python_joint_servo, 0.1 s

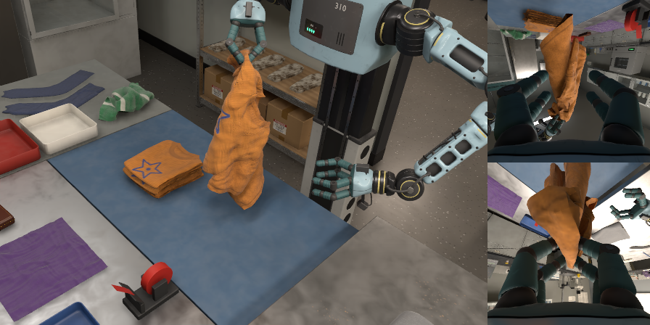R joints 148 23 -125 111 -54 44 115, 457 8 522, 36 35 -86, -70 71 -1, 0, tips 18 -10 129, 19 6 127, -19 9 128, -19 -8 129. L joints 65 83 -123 107 31 46 -71, 379 228 251, 49 -85 -17, 87 50 0, 57, tips 19 36 131, 19 -37 131, -19 -37 131, -19 37 131. Torso joints 886. Base. Camera 1217 715 994, -59 -53 -60, -70 71 7
right.servo_j([2.587, 0.409, -2.187, 1.943, -0.951, 0.763, 2.008])
right.gripper.move(0.000)
right.move_thumb(0.018, -0.010, 0.129)
right.move_index(0.019, 0.006, 0.127)
right.move_middle(-0.019, 0.009, 0.128)
right.move_ring(-0.019, -0.008, 0.129)
left.servo_j([1.143, 1.455, -2.140, 1.867, 0.544, 0.796, -1.248])
left.gripper.move(0.057)
left.move_thumb(0.019, 0.036, 0.131)
left.move_index(0.019, -0.037, 0.131)
left.move_middle(-0.019, -0.037, 0.131)
left.move_ring(-0.019, 0.037, 0.131)
torso.move(0.886)
base.move(0.000, 0.000, 0.000)

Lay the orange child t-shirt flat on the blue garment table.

right.servo_j([2.587, 0.409, -2.187, 1.943, -0.951, 0.763, 2.009])
right.move_thumb(0.018, 0.014, 0.115)
right.move_index(0.019, -0.026, 0.104)
right.move_middle(-0.019, -0.025, 0.104)
right.move_ring(-0.019, 0.026, 0.103)
left.servo_j([1.136, 1.437, -2.135, 1.862, 0.567, 0.799, -1.269])
left.gripper.move(0.056)
left.move_thumb(0.019, 0.037, 0.132)
left.move_index(0.019, -0.036, 0.131)
left.move_middle(-0.019, -0.036, 0.131)
left.move_ring(-0.019, 0.036, 0.131)
